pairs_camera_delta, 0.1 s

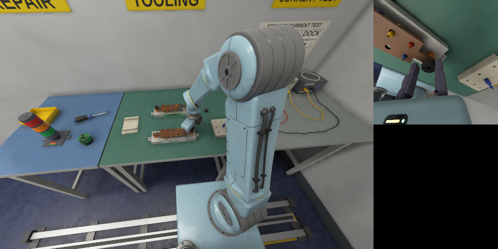R 32 15 669, 0 64 77, 56 -64 53, 33. Base. Camera 585, 0 -64 -77

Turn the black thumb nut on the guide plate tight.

position x=+0 y=+1 z=+1 rotation rx=-0.2 ry=-0.3 rz=-0.4 grip=+7 | base forward=+0 left=+0 turn_left=+0.0
